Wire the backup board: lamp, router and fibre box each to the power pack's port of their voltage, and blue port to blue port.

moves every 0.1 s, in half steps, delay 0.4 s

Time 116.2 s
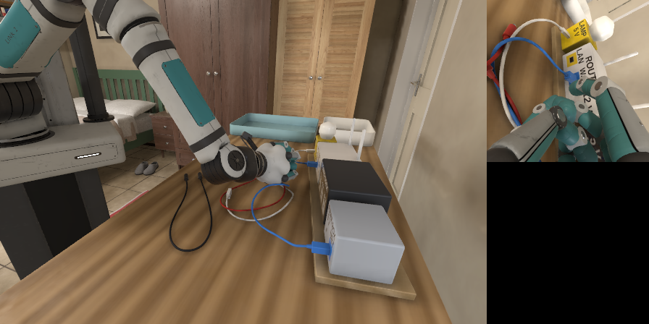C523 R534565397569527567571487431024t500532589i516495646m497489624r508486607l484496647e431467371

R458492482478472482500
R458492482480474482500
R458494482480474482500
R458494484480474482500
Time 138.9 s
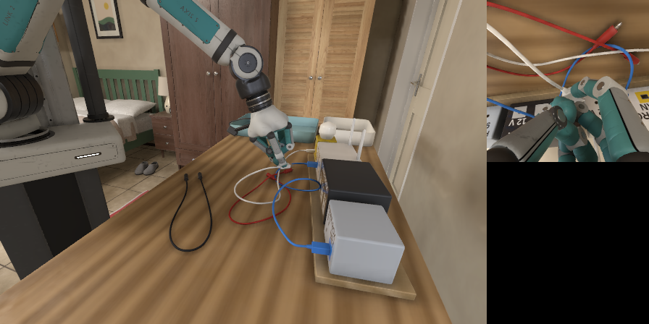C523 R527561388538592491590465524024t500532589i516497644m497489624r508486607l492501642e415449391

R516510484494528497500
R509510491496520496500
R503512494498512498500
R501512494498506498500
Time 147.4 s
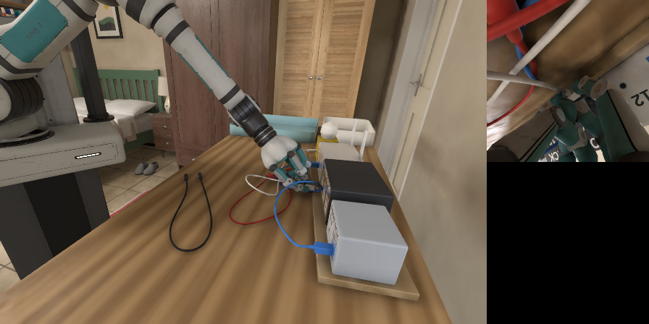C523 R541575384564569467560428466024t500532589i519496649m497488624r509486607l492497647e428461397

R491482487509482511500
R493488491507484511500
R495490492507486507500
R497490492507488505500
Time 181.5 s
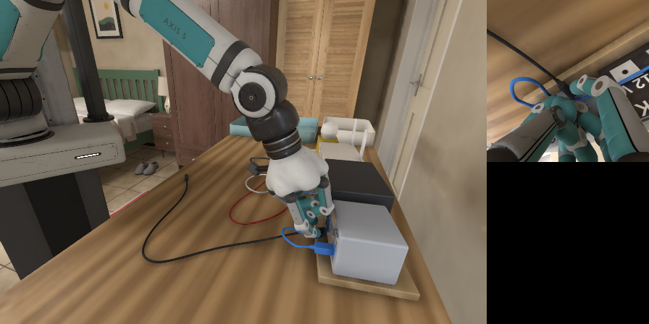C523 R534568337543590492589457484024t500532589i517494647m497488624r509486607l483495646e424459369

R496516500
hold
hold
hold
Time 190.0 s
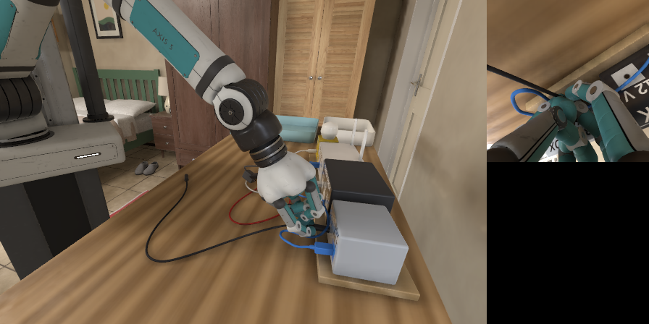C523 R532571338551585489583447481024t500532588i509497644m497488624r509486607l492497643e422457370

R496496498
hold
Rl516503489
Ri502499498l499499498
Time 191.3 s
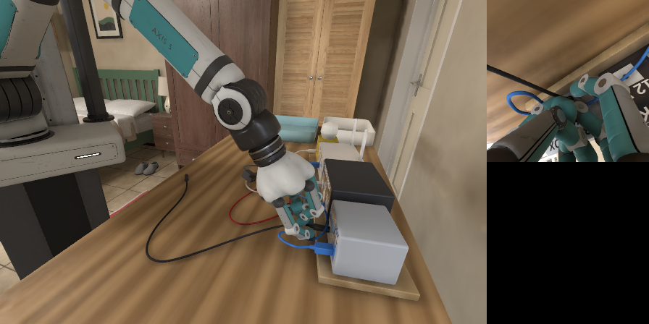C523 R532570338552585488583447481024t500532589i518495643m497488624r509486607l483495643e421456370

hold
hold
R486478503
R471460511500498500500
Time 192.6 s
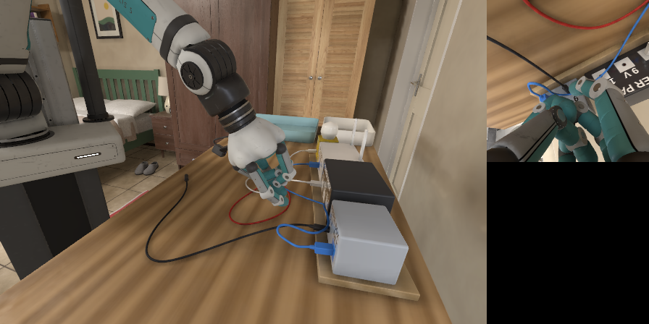C523 R518556346552585497585448498024t500532588i515495647m497488624r509486607l484495647e406444374

R431482553496460502500
R431486555498460504500
R431490555498460504500
R433494555498460504500
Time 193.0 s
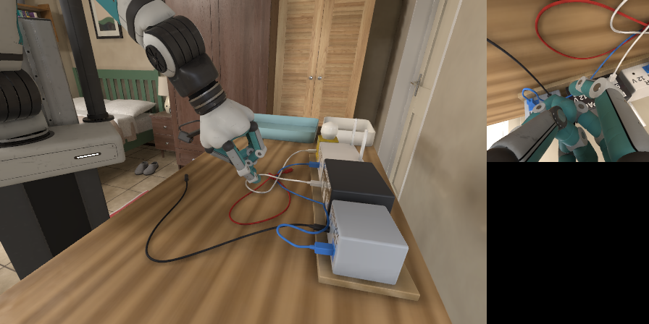C523 R505550356550586510583449523024t500532589i515495647m497488624r509486607l484495647e394438378

R434496557498460504500
R435500555498460502500
R437504555498460502500
R439508555498462504500
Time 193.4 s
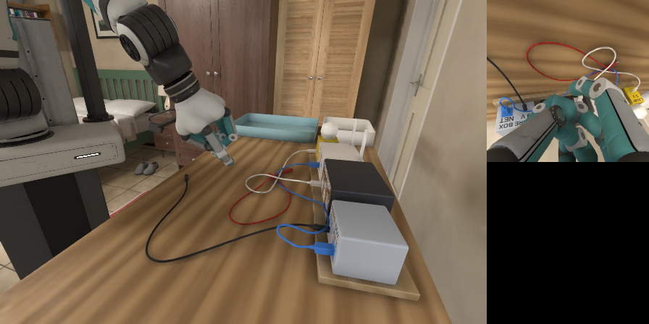C523 R490547368544587521574452547024t500532589i515495647m497488624r509486607l484495647e384434382

R443510552498462504500
R447514550498460502500
R451516547498460502500
R456520543496462504500
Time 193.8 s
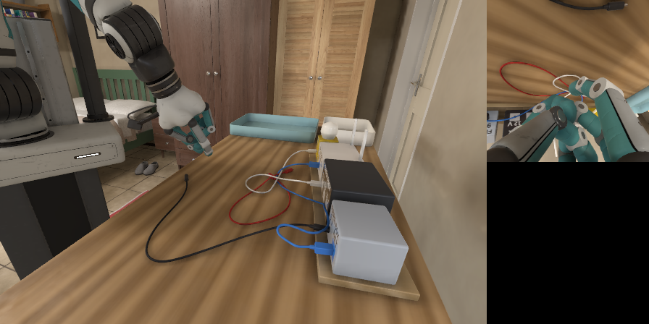C523 R477547380534589531558454568024t500532588i515495647m497488624r509486607l484495647e376432385

R460524540496460504500
R467526536498460502500
R473528531498462502500
R479532526498462504500
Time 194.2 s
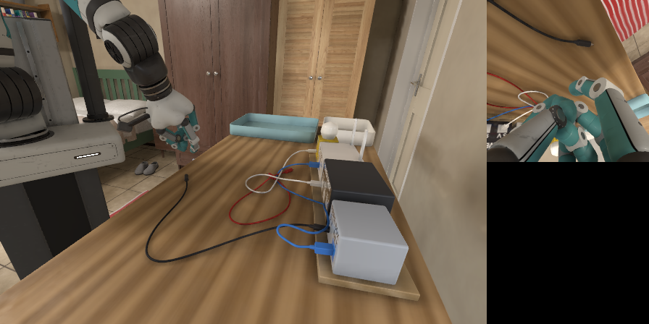C523 R465551391522590538537456582025t500532589i515495647m497488624r509486607l484495647e373431386

R484536522498462502500
R493536515498462502500
R499534510498466502500
R503530506498472502500
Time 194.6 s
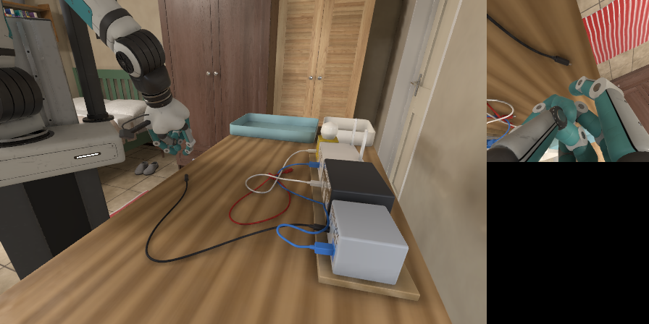C523 R458556399509591540512459590024t500532588i515495647m497488624r509486607l484495647e377432387

R504522502498480500500
R502510498500490500500
R500502498
hold
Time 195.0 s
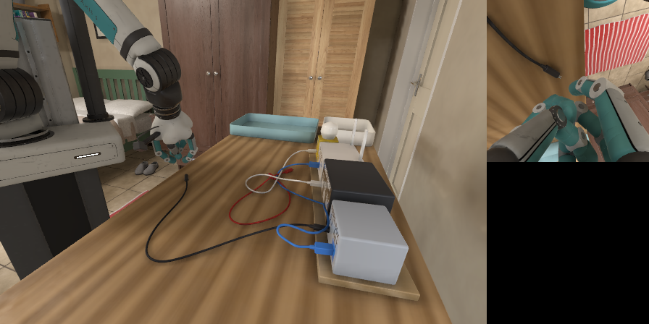C523 R456564403496592539488460591024t500532589i515495647m497488624r509486607l484495647e387434386

hold
R508514495
R517528490500500498500
R515534490
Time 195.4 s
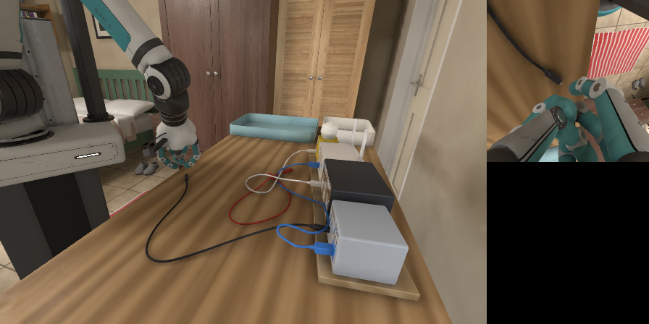C523 R457568403491592538480461590024t500532588i515495647m497488624r509486607l484495647e392436386

R508530495
R502524498
R500518498
hold
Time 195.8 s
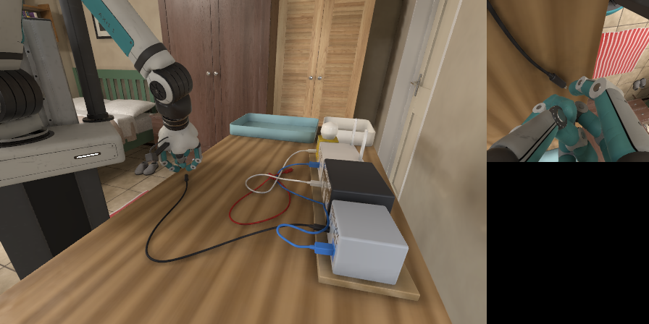C523 R458570403492592538480461590024t500532589i515495647m497488624r509486607l484495647e396437386

hold
hold
Ri490503498l508503499
Ri486504493l513504494
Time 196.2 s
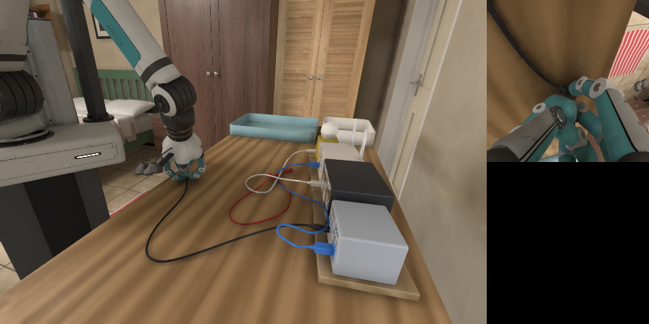C523 R460577402492592538479461590024t500532588i515495647m497488624r509486607l484495647e401440385

Ri485505492l514505493
Ri483505488l517505489
Ri483503488l517503488
Rl518501488
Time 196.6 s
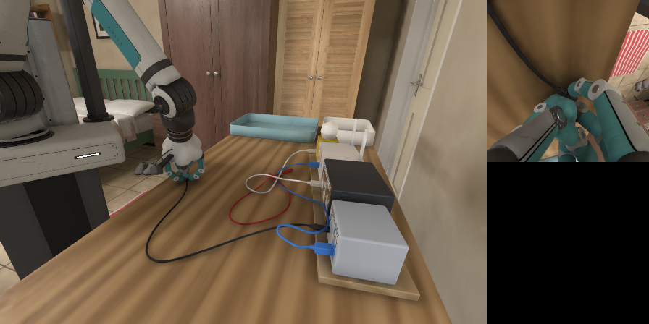C523 R460577401492592538479461590024t500532589i511497646m497488624r509486607l487496647e401440385

Ri482501488
hold
hold
R498502500
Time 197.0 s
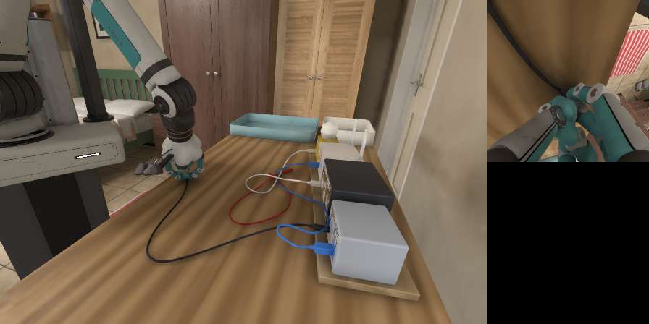C523 R460577401492592538479461590024t500532589i508500644m497488624r509486607l490500645e401440385

R498504500
R498506500
R498508500
hold
hold
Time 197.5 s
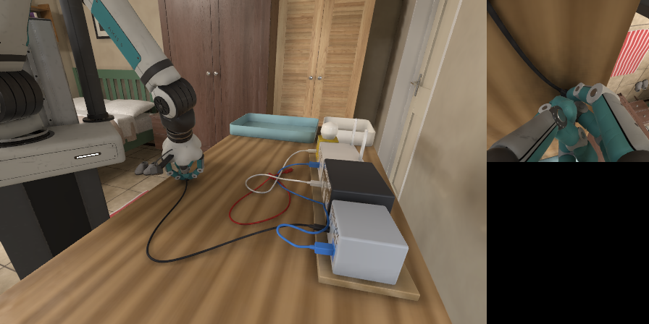C523 R460577401492592538479461590024t500532589i508500644m497488624r509486607l491500644e401440385

R496486500
R496468498500506500500
R504462496500520500500
R509466491500532500500
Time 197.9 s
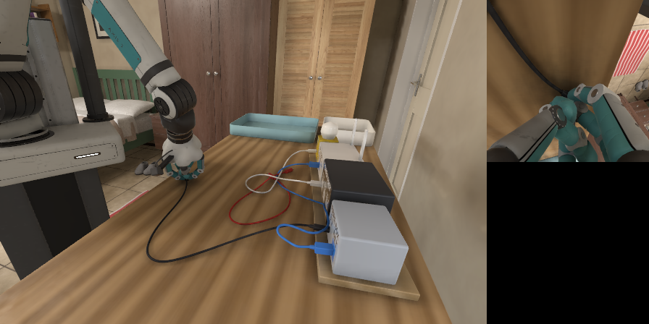C523 R460577401492592538479461590024t500532589i508502644m497488624r509486607l491501644e402440385

R519470488500536500500
R527472485500536500500
R532476483500538502500
R536478482500538500500
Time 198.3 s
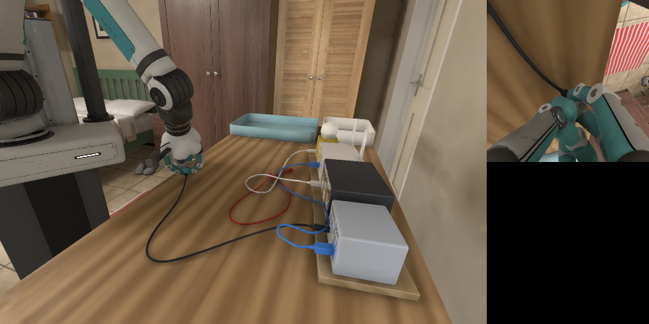C523 R461572401496592539488461591024t500532589i508500644m497488624r509486607l491500644e397438385

R540478482500538500500
R544480479500538500500
R550484477500536500500
R552486475498536500500
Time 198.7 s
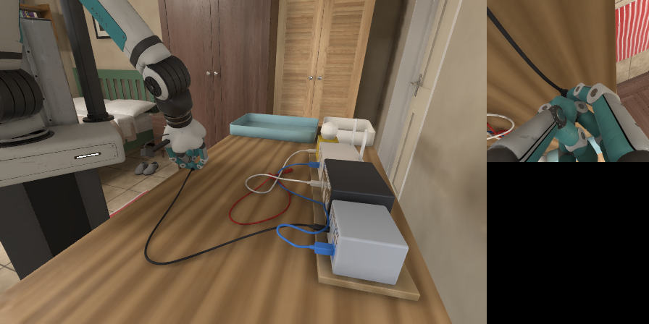C523 R467567397506592538514461591025t500532589i508500644m497488624r509486607l491500644e393436384

R556486474498538500500
R556488476500538500500
R558490474500538498500
R560490474500538498500
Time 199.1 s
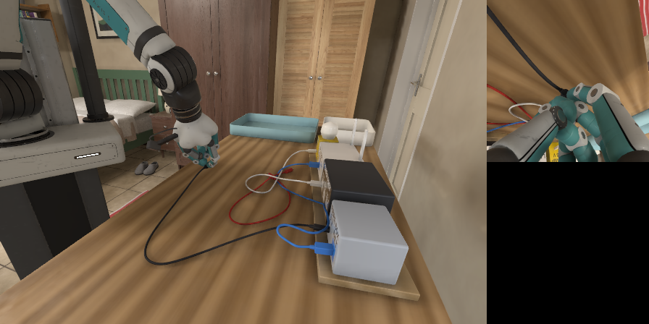C523 R478563393516592535538461584024t500532588i508500644m497488624r509486607l491500644e393437384

R562492474500536500500
R562494476500536500500
R562498476498538500500
R560498476498538498500
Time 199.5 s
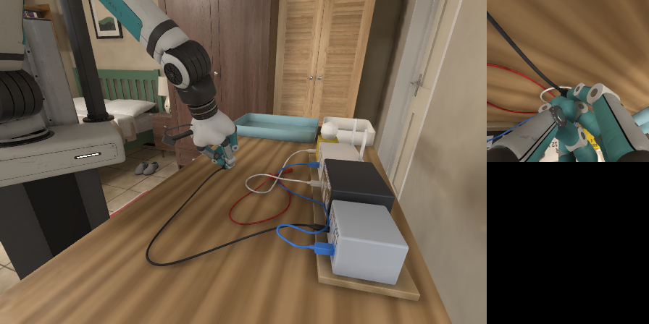C523 R491561387525592529561462570025t500532589i508500644m497488624r509486607l491500644e397438383

R560498476500538498500
R558500476500538498500
R554502478500538500500
R552504479500538500500
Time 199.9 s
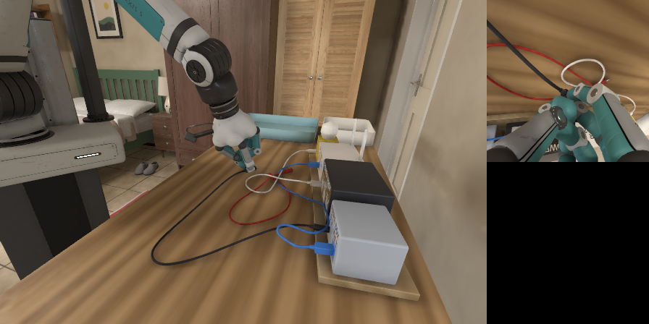C523 R505560381531593521578463551024t500532588i508500644m497488624r509486607l491500644e403441382

R548504481500538500500
R545506483498538498500
R541508486498538498500
R537510488500536498500
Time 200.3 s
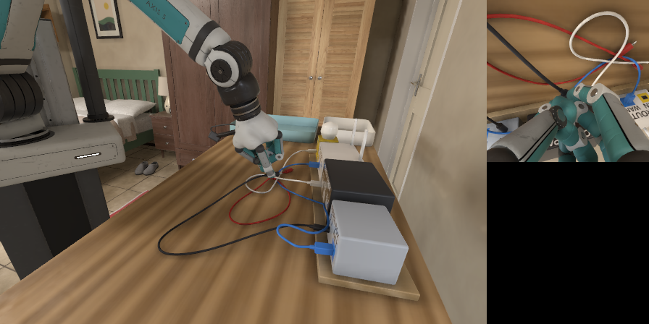C523 R518561376536593512589462527024t500532589i508500644m497488624r509486607l491500644e410446381

R531510491500536500500
R523510494500534500500
R516508496500526500500
R508504497500518498500
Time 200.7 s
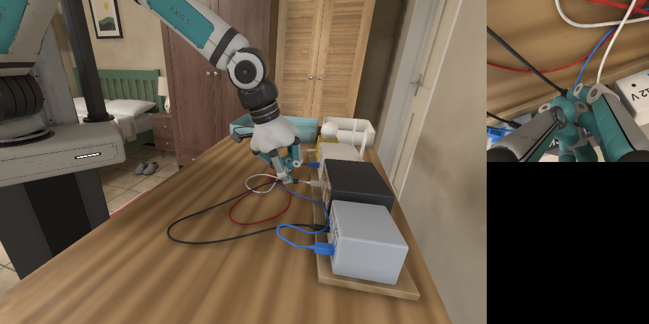C523 R528563372538593501593462502024t500532588i508500644m497488624r509486607l491500644e417451382

R502500498500510498500
hold
R498498500
hold
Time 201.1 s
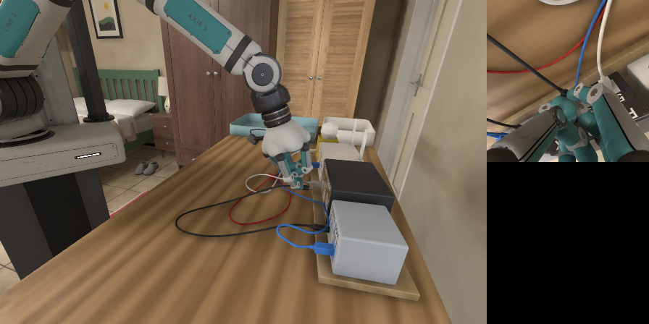C523 R533566370536593493591463482024t500532589i508500644m497488624r509486607l491500644e422455383

R500500500
R506506499500496500500
R514512497500494502500
R516510494500494502500
R514504497500496500500
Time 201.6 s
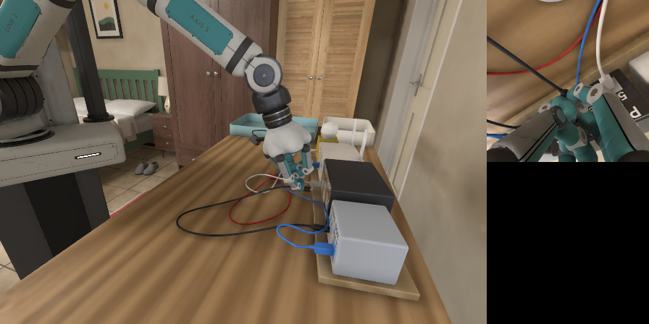C523 R534566370537593492590462480024t500532589i508500644m497488624r509486607l491500644e423455383

R510498497
R506496497
R506496497
R506496499
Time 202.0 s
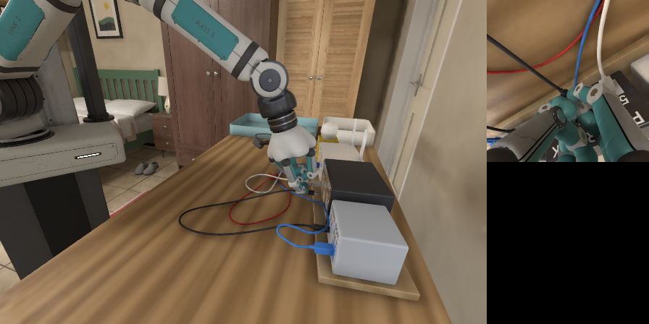C523 R536568369536593493591463483024t500532589i508500644m497488624r509486607l491500644e426458383

hold
hold
R498498500
hold
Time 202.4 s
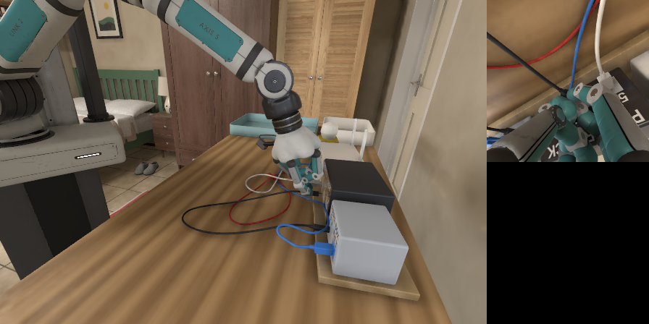C523 R539568369536593493591463483024t500532589i508500644m497488624r509486607l491500644e427460382

hold
R498502500
R500504500
R500498502
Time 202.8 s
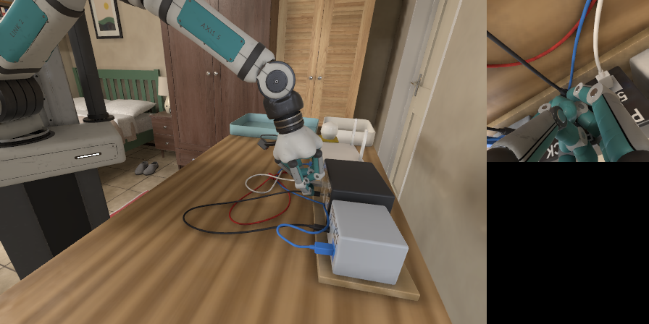C523 R539568369536593493591463483024t500532588i508500644m497488624r509486607l491499644e427460382

R500490502
R500494498
R499502492
R500502498
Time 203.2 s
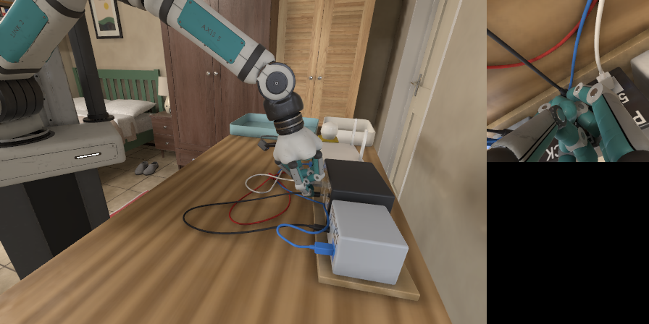C523 R540569369536593493591463483025t500532589i509500644m497488624r509486607l491499644e428461382

R501496508
R500494504
R499494492
R499500494
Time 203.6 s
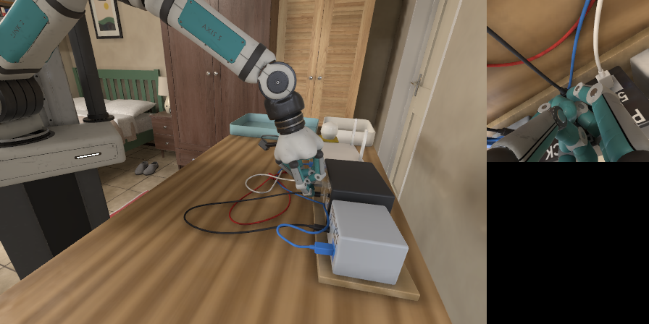C523 R540569368536593493591463483024t500532588i509499645m497488624r509486607l491498644e428461382

R500502504
R501498506
R500490500
R500492498
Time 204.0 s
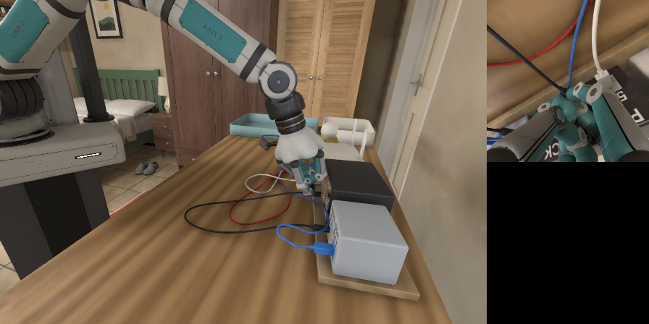C523 R540568368536593493591463483024t500532589i509499645m497488624r509486607l491498645e428461382

R500498498
hold
hold
hold
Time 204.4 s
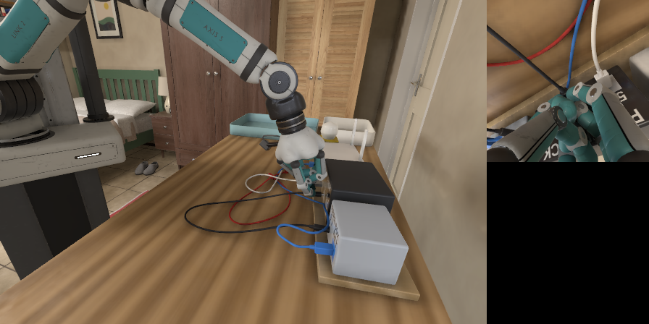C523 R541568369536593493591463483024t500532588i509499645m497488624r509486607l491497645e428461382

hold
hold
Ri500499498l500499498
Ri508497500l492497500
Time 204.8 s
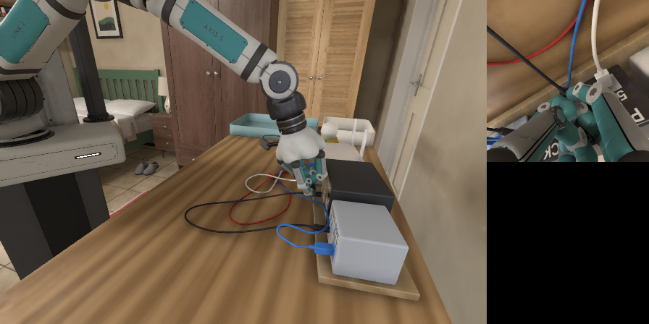C523 R541569368536593493591463483025t500532589i509499645m497488624r509486607l491497645e428461382

Ri508497500l492497500
Ri509498500l491498500
Ri506498501l494498501
R498498500i503498502l498499502
Ri500499502l500500502
hold
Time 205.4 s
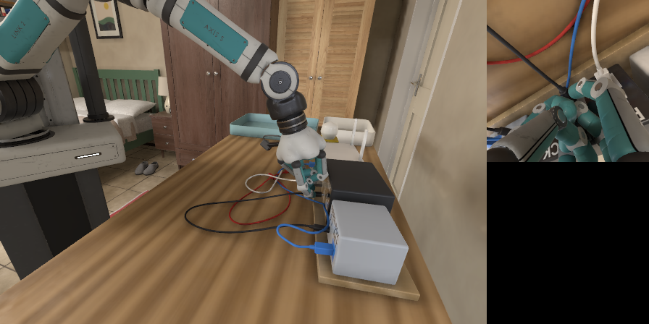C523 R541569368536593493591463483024t500532588i515496644m497488624r509486607l485495644e429461382

Rl502501501
hold
hold
hold
R484500504497502492500
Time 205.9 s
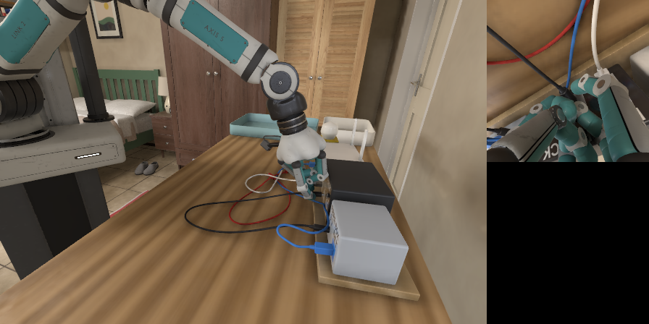C523 R541569368536593493591463483025t500532589i519494646m497488624r509486607l481494646e429462382

R474502505496504484500
R477504506496504480500
R486506503496504480500
R492506503496504484500
R496504500499504490500
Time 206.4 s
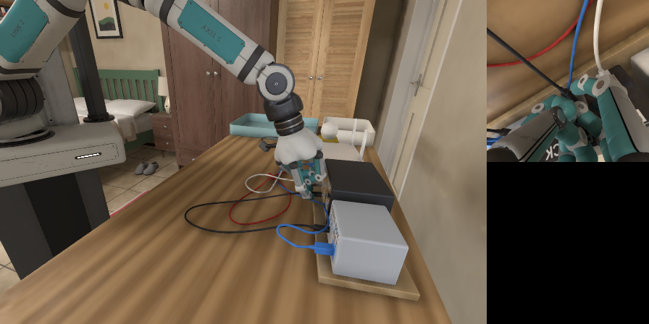C523 R540569368538592492591461483024t500532588i518495646m497488624r509486607l483495647e428460382

hold
R498500500500500498500
hold
hold
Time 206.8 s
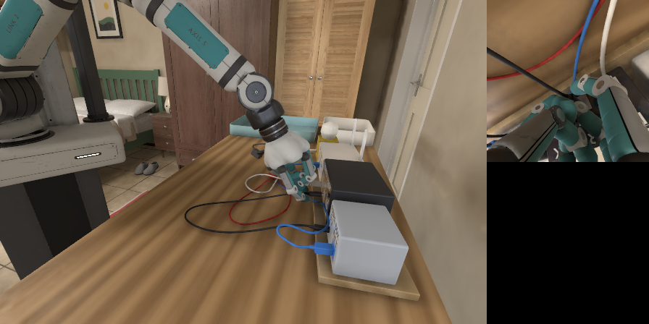C523 R537570369550586488583448481025t500532589i518495646m497488624r509486607l483495647e424456384

Ri491502499l508503499
Ri487504495l514504493
Ri486504494l515505492
Ri486505492l514504491
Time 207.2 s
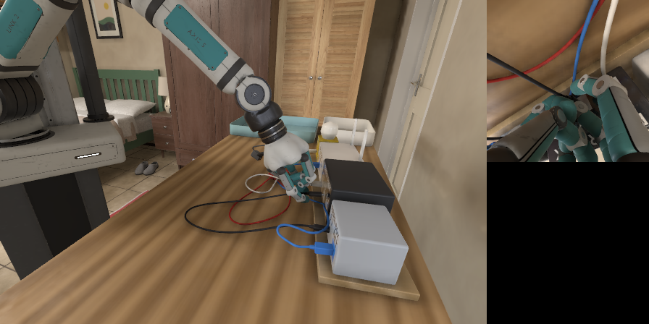C523 R538571369552585488583447481024t500532588i518495646m497488624r509486607l483495647e424456384

Ri485504491l515504491
Rl515503490
hold
hold
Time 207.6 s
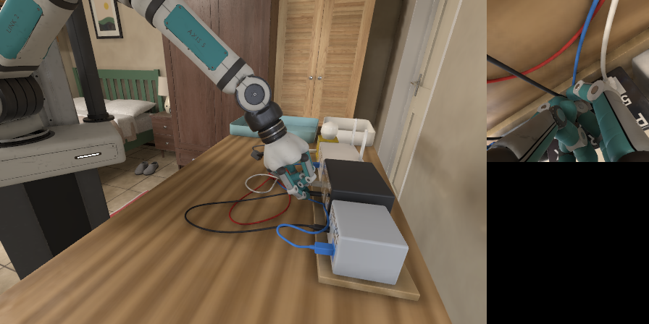C523 R538571369551585488583447481025t500532589i509498644m497488624r509486607l491498644e424456384

hold
R500494500
R502492500
R506496499
R508500499
R508496501
